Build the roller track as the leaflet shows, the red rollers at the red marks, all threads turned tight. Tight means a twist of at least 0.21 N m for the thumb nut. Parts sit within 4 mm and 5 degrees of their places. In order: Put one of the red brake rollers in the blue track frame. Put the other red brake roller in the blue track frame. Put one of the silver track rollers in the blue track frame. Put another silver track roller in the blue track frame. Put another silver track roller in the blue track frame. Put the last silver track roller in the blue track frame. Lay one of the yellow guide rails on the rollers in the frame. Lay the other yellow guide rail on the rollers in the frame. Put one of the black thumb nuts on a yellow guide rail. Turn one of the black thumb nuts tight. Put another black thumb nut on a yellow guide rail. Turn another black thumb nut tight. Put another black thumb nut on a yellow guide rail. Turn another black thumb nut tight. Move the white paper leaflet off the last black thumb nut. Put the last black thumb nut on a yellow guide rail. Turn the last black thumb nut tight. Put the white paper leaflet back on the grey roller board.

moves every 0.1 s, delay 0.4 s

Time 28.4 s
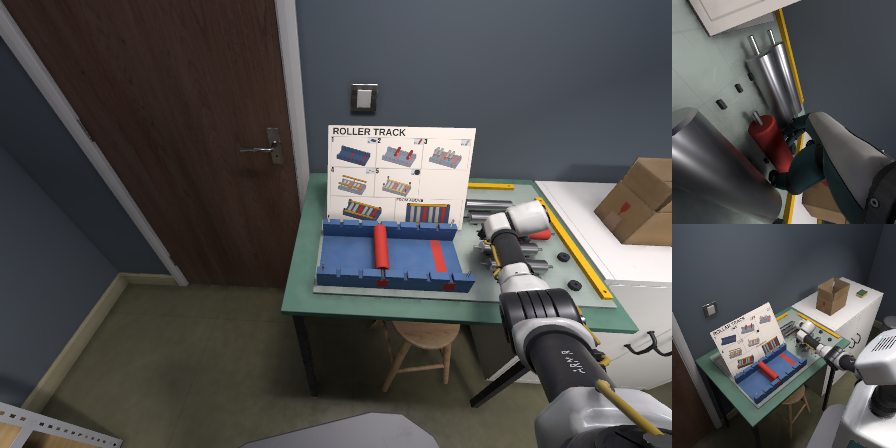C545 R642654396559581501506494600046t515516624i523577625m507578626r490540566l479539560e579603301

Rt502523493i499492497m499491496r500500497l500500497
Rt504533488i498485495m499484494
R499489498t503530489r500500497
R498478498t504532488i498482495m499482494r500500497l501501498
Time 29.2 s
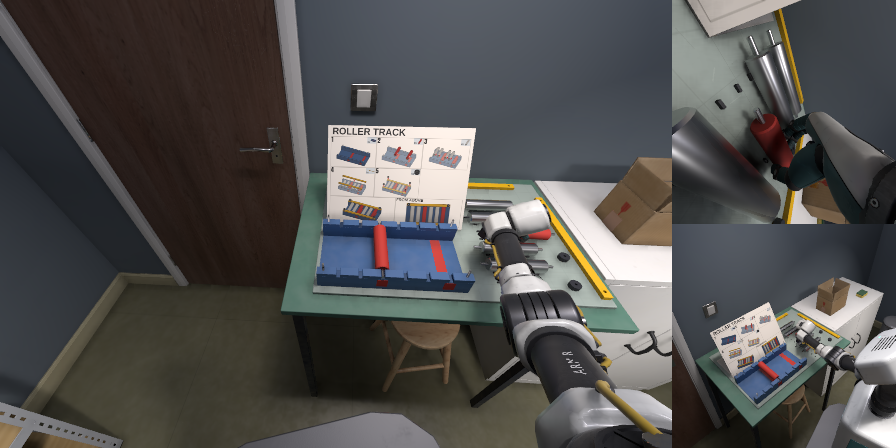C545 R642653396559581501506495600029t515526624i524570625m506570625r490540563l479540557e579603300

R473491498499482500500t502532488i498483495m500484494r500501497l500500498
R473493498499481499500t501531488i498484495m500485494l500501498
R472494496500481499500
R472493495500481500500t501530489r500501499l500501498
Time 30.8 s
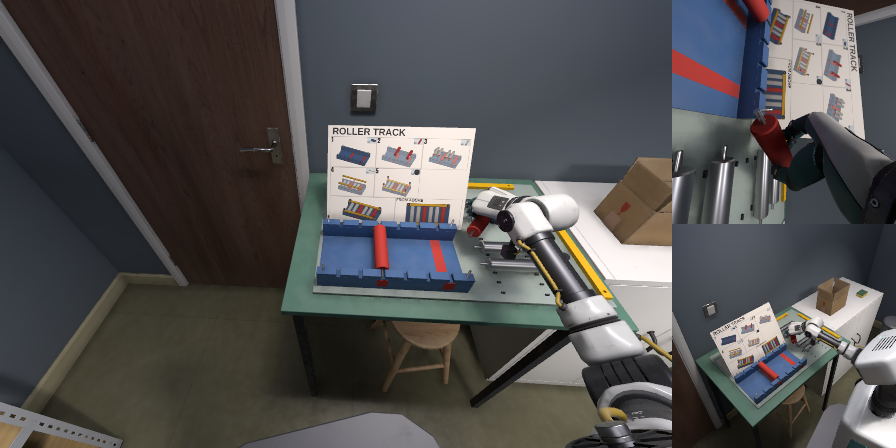C545 R605634392539578548426495567029t515525624i524569625m506569625r490543556l478542551e601605275

R471495478499481500500
R471498477498481501500
R471507477498482501500
R472516477499482501500
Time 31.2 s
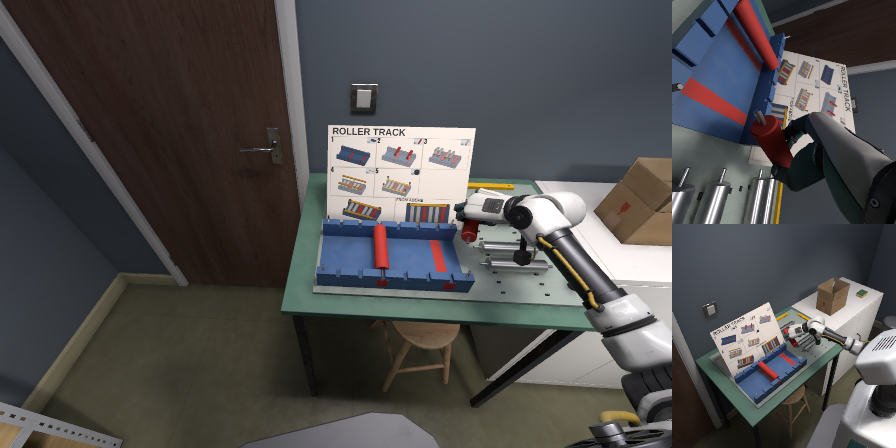C545 R592630385522579557409496541029t514525624i524569625m507569625r490543556l478542551e608598271

R479523482499487501500
R490525491500494501500
R496518497500498501500
R499506499
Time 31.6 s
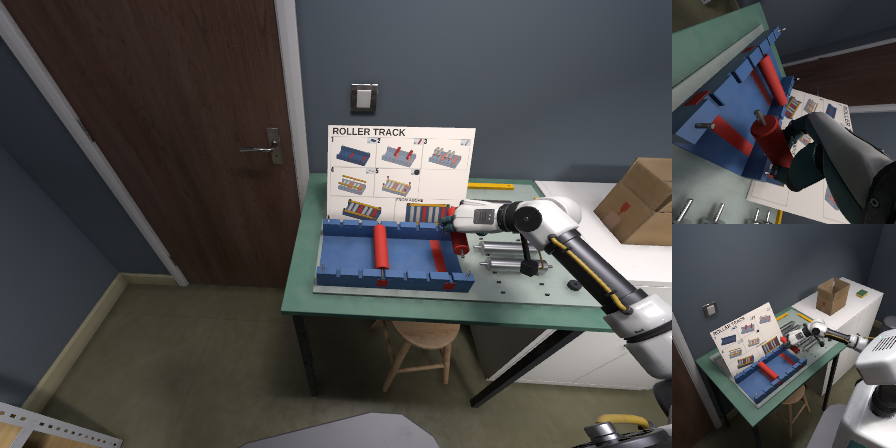C545 R579632376506580559401496515029t514525624i524568625m507569625r490543556l478542551e612593268

hold
Rt503530490
hold
R499498500
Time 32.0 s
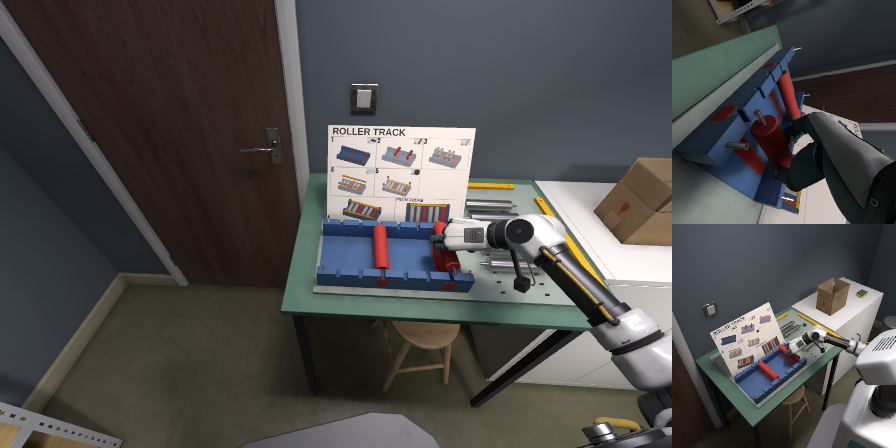C545 R575641373499580560400495506029t514525624i524568625m507569625r490543556l478542551e610598266

hold
R499502500501500500500
R499506501503500499500
R498509501504501499500t503529490i497485496m499485494
R498508500
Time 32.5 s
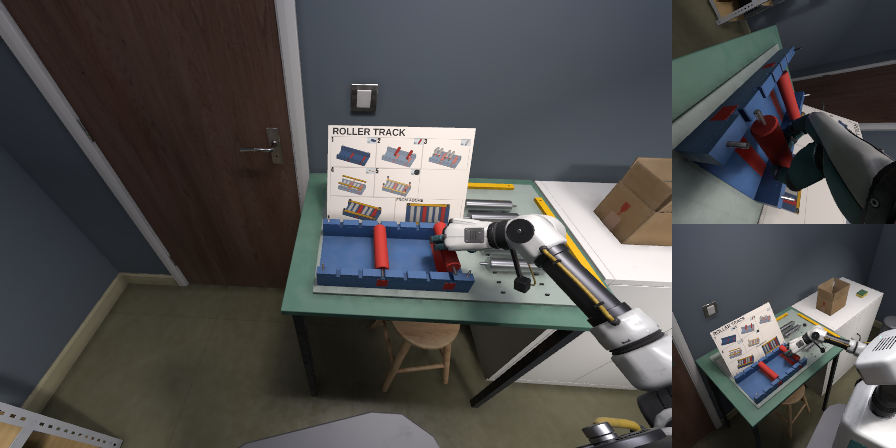C545 R575641373499580559400495506029t515525624i524568625m507569625r490543556l478542551e610599266

R499508499501500500500
R499507499
R499505499
hold
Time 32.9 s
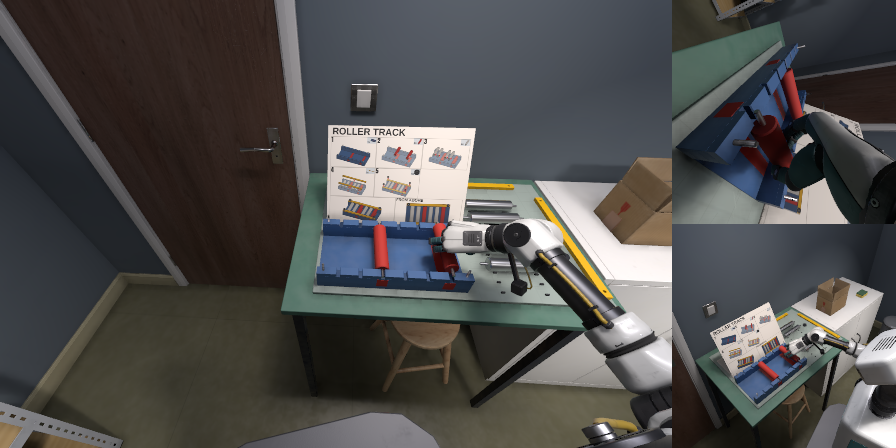C545 R575644374500578562400495507029t515525624i524569625m507569625r490543556l478542551e608601266

hold
R499500500t501518495i499491498m500491497
Rt500503500i500498500m500498500
Rt500498500i500502500m500502500
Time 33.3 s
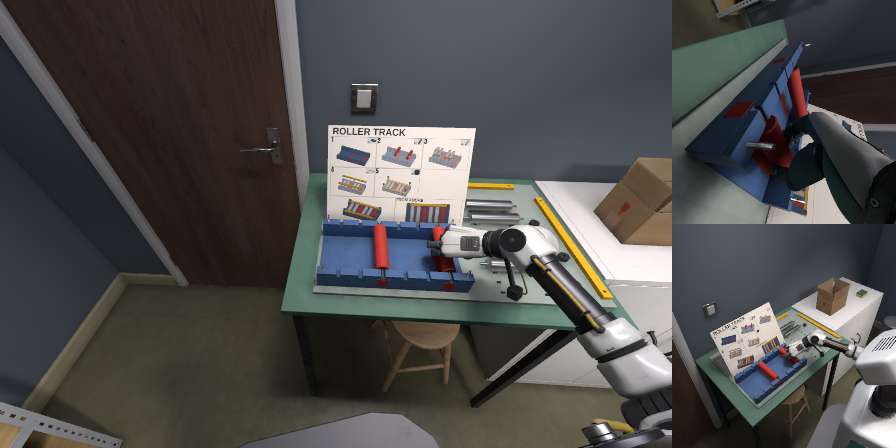C545 R575647374500578563400495506029t515525624i523569625m506569625r490543556l478542551e607603265

Rt500496500i500504500m500504500
Rt501494500i500506500m500506500r500499501l500499501
Rt501495500i500505500m500506500r500499502
Rt501498500i501502500m500502500r500498506l500499504
Rr500499504l501497505
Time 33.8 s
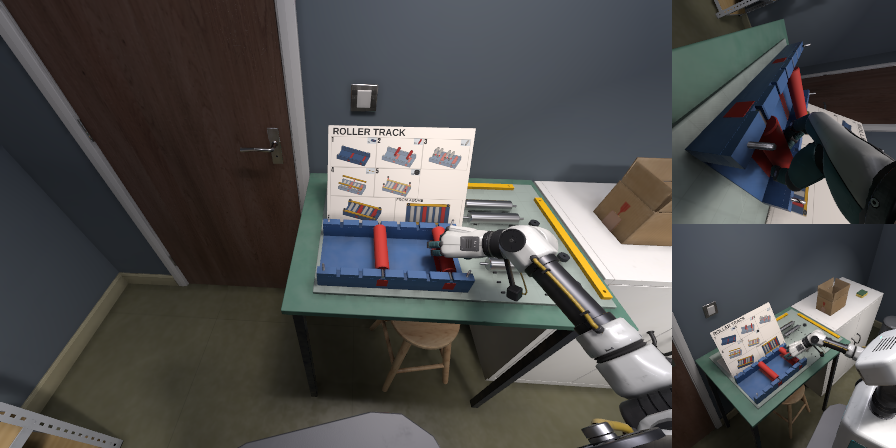C545 R575647374500578563400495506032t514523624i523569626m506570625r490543556l478542551e607603266

R498493499t500501500r500499507l501499506
R499483499r500499505
R502475500499502500500r500499504l500501503
R508473502497506499500
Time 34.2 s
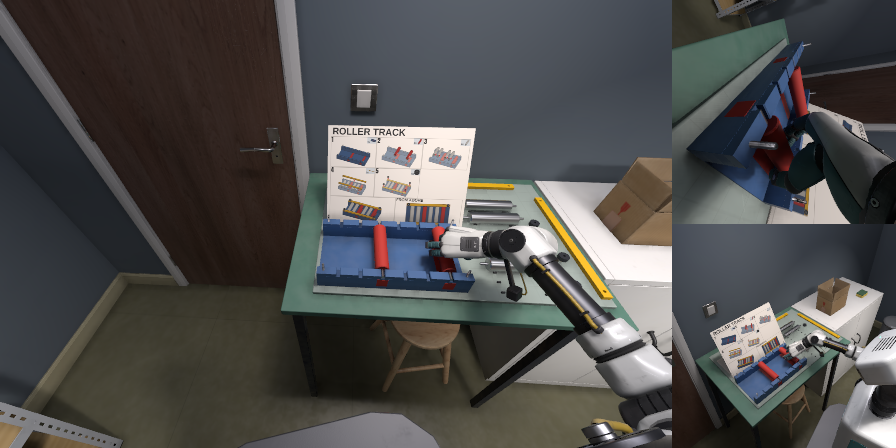C545 R575647374500578563400495506043t515518624i523575626m506576625r490542558l478541552e607603265

R515477504496510498500r500500501
R521484505495515498500
R525491506494518498500
R525495505495520498500l501499501
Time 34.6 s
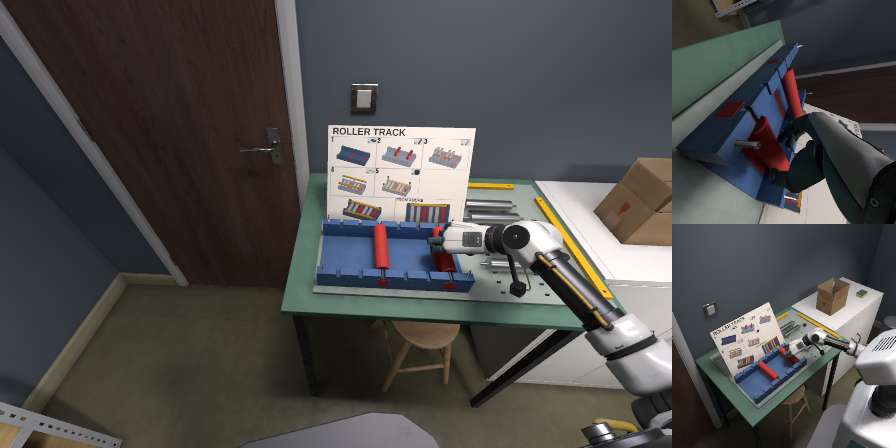C545 R576642374501578562400495508041t515519624i524575626m506575625r490540565l478540558e610599265

R524496504496520497500
R522496502497520497500
R521497501498520498500
R519499499499521498500
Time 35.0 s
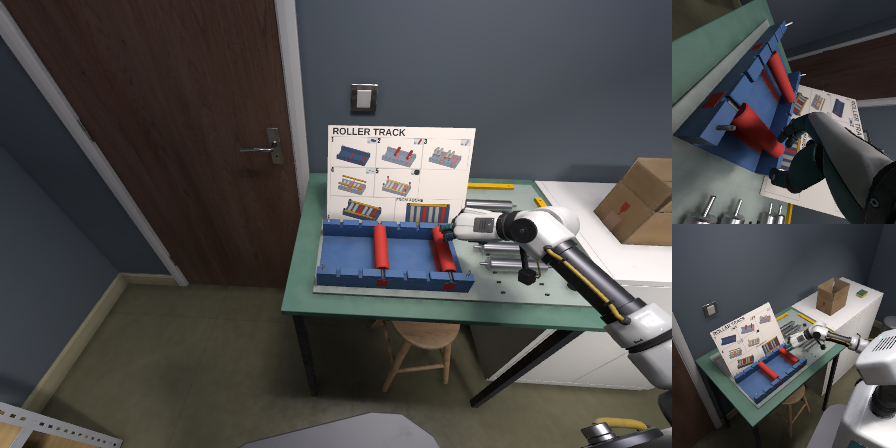C545 R583636375512582556403498523041t515519624i524575626m506575625r490540566l478540559e613594266

R518501498499520498500
R517502496500520498500
R517502495500521499500
R516503494500521499500
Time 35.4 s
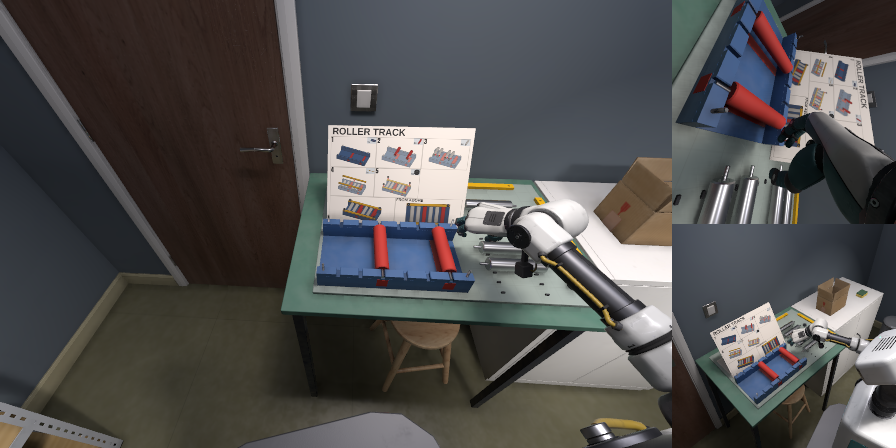C545 R595635376531584544415503553041t515519624i524575626m506575625r490540566l479539560e613595265

R516503494500520500500
R517503494501521500500
R517503494501521500500
R516503494502520501500
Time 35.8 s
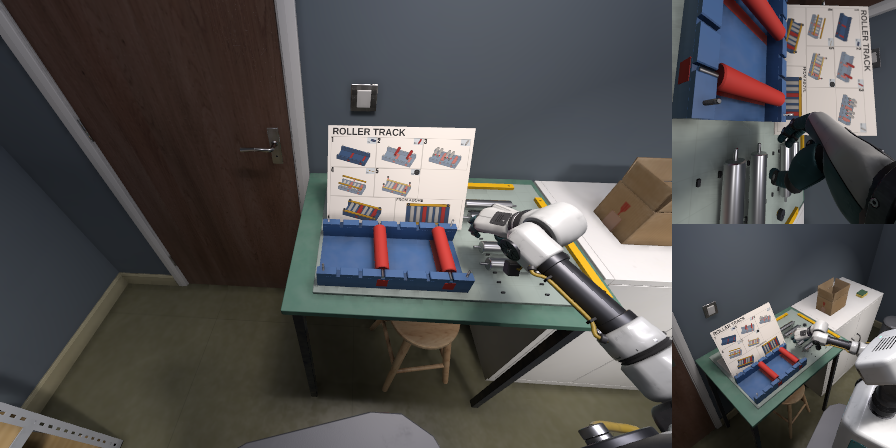C545 R602636375542584534431505572041t515519624i524575626m506575625r490540566l479539560e611598263

R517503494502520501500
R518502494503520501500
R517503494504520501500
R517504494504520501500
